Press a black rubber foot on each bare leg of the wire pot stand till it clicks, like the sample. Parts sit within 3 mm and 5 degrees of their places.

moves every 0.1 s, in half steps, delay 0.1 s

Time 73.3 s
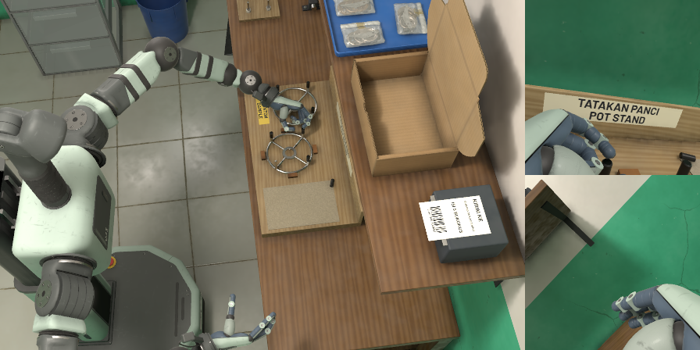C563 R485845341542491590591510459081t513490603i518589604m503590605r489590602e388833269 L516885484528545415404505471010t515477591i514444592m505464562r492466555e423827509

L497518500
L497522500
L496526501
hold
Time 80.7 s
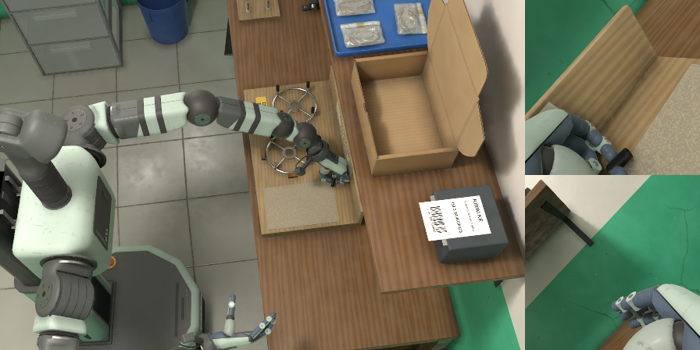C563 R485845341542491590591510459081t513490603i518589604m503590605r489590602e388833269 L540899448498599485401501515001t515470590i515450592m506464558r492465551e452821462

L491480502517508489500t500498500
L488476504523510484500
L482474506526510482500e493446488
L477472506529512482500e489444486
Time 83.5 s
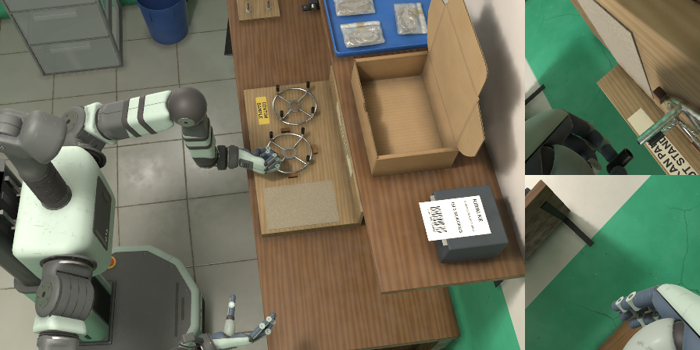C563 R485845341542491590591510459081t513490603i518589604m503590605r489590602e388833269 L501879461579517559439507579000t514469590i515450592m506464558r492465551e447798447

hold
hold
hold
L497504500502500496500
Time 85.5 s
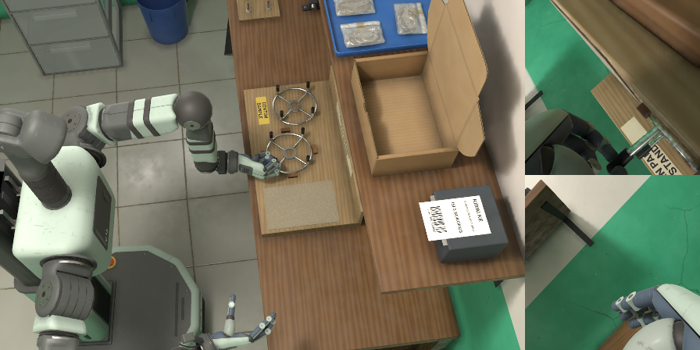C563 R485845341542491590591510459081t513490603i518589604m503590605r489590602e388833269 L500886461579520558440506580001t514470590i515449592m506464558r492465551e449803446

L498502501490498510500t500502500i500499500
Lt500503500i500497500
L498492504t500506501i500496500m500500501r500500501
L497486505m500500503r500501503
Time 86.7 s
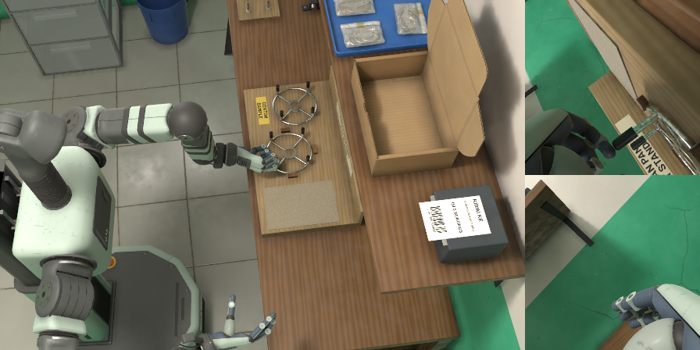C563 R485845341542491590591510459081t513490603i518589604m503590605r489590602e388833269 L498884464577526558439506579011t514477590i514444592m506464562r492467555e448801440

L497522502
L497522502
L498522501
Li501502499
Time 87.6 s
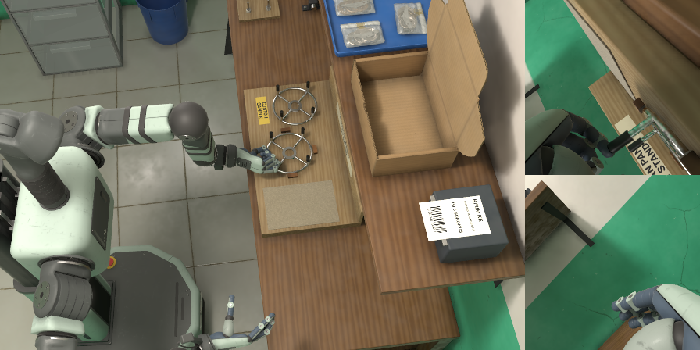C563 R485845341542490590591510459081t513490603i518589604m503590605r489590602e388832269 L498885464578524557439508579011t514477590i514443591m506464563r492467555e449803440

hold
Le502510493
Le503514490
hold
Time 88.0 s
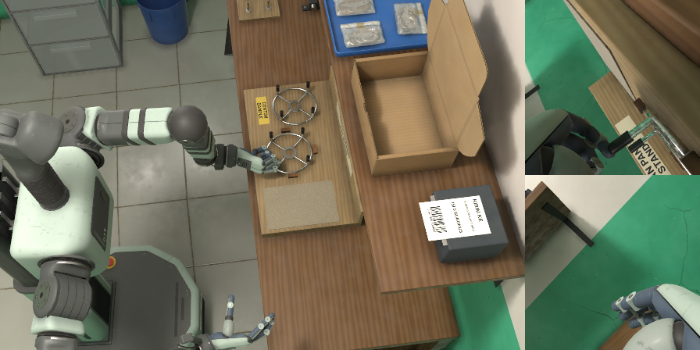C563 R484845341542490590591510459081t513490603i518589604m503590605r489590602e388832269 L499885464578524557439508579011t514477590i514444591m506464563r492467555e449804437

Le505518496
Le506522495
Le506524498
L496520501i501503501e506526501
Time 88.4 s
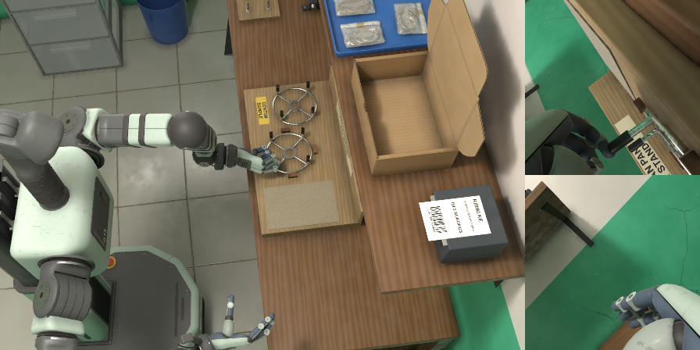C563 R484845341542490590591510459081t513490603i518589604m503590605r489590602e388832269 L499885464578524557439508579011t514477590i514444591m506464563r492467555e449806435

Le507526502
Le507530505
L497516502
L495500504
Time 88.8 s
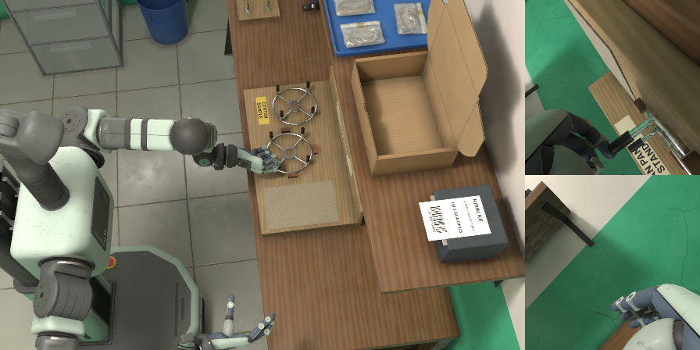C563 R485845341542490590591510459081t513490603i518589604m503590605r489590602e388832269 L498885463578525558439508579011t514477590i514444592m506464563r492467555e450810434

L494484502501500504500
L492474499498500507500
L484466492495500509500i500500499
L473454485490500513500i499498499e480450488
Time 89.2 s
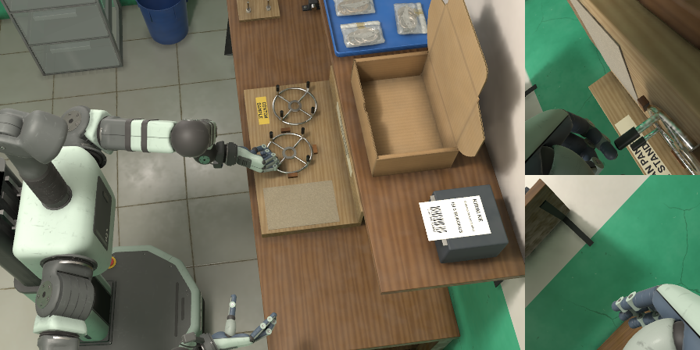C563 R486845341542491590591510459081t513490603i518589604m503590605r489590602e388833269 L498882463577529557439506579010t514477590i515446592m506464563r492467555e447804430

L468444482486500518500e472418519
L467438480483500521500e452374555
L466438476482502522500e427360560
L467442477482502522500e415380534
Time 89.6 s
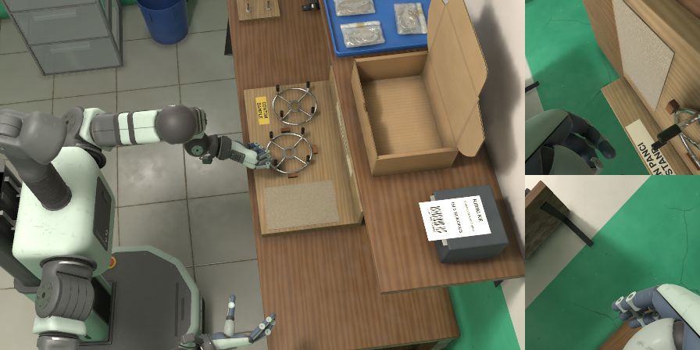C563 R485845341542490590591510459081t513490603i518589604m503590605r489590602e388833269 L492871458571545554438505578011t514477590i514444591m506464563r492467555e437781437

L471450482483500521500e419412510
L480464490486500518500e438444503
L489476496488500514500e458464505
L496488501493500511500e476478511
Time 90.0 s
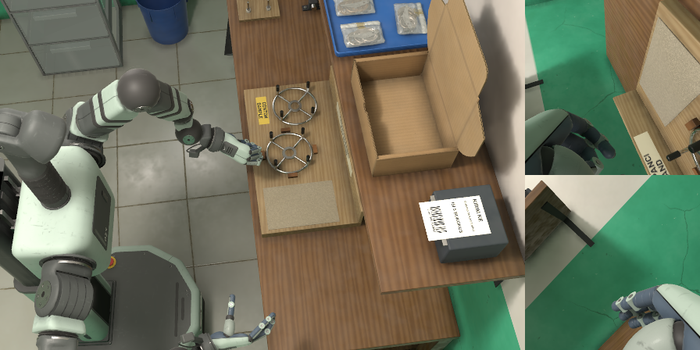C563 R485845341542490590591510459081t513490603i518589604m503590605r489590602e388833269 L486862455564560548438505578011t514477590i514444591m506464563r492467555e423767440

L500494503495500507500e487486513
L500496503e495496507
Le498500501
hold
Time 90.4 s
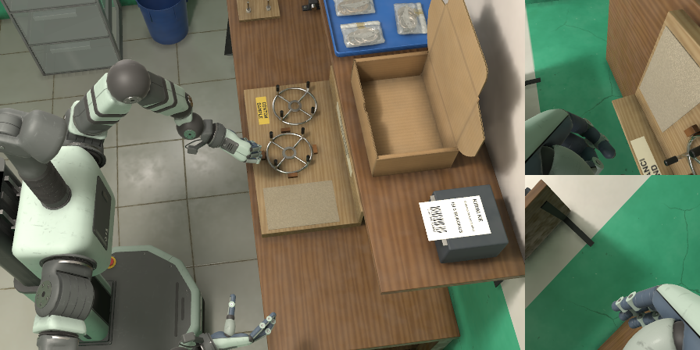C563 R485845341542491590591510459081t513490603i518589604m503590605r489590602e388833269 L486860455561564546437505578011t514477590i514444591m506464563r492467555e421765442

hold
hold
hold
L497500502
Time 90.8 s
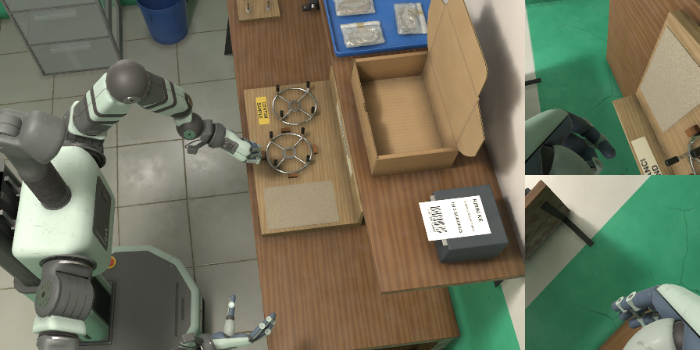C563 R485845341542490590591510459081t513490603i518589604m503590605r489590602e388833269 L486860455561564546437505578011t514477590i514444591m506464563r492467555e421765442

hold
hold
hold
hold
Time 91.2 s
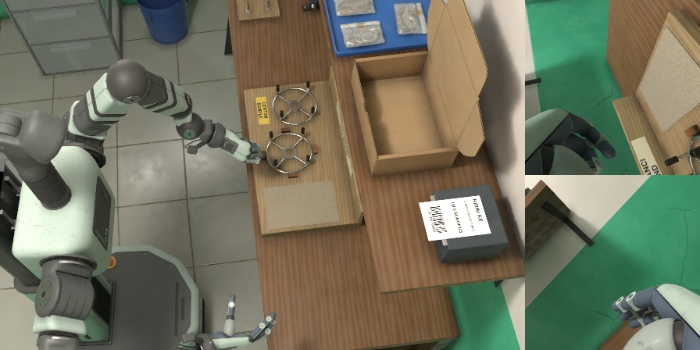C563 R485845341542490590591510459081t513490603i518589604m503590605r489590602e388833269 L486860455561564546437505578011t514477590i514444591m506464563r492467555e421765442

hold
hold
hold
hold
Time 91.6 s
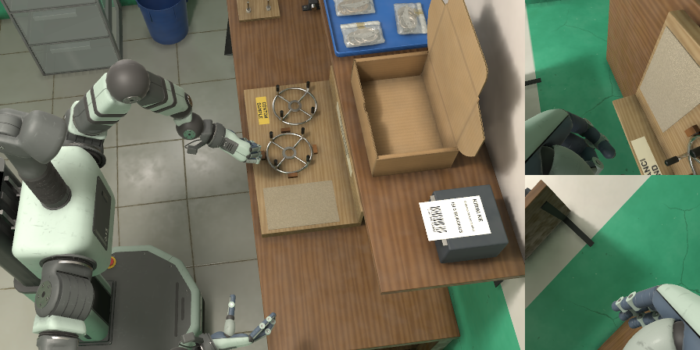C563 R485845341542490590591510459081t513490603i518589604m503590605r489590602e388833269 L486860455561564546437505578011t514477590i514444591m506464563r492467555e421765442

done
